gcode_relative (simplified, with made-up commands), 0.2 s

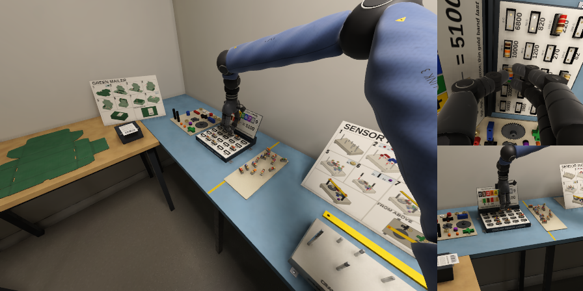R 874 56 84, 2 -4 -100, -79 61 -4, 2, tips 0 -13 176, 15 12 178, -15 11 178. Camera 143 11 540, 77 13 -62, 16 -99 0

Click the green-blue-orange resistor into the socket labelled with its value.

G91 G1 X35.8 Y35.5 Z-0.5 A0.1 B0.3 C-1.4 S0.0
